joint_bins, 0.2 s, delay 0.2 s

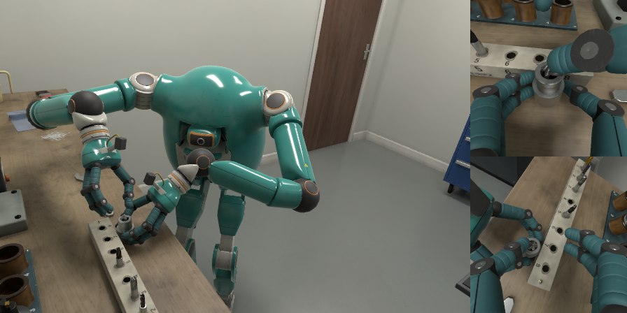R joints 91 59 -44 105 -103 70 -102, 597 -66 105, 45 49 -75, 89 -33 31, 47, tips 0 -35 145, 12 29 146, -12 29 147. L joints 75 37 -44 112 -146 64 -53, 582 -56 27, 63 -56 -54, -66 -75 0, 36, tips 0 27 145, 12 -26 146, -12 -28 146. Torso joints 407. Camera 1144 271 539, -89 -14 -44, -19 98 8

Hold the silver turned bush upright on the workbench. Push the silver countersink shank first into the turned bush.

132 137 135 133 139 135 128 92 128 129 128 128 128 128 128 128 128 128 130 129 132 129 130 129 125 128 136 128 128 121 128 128 122 128 128
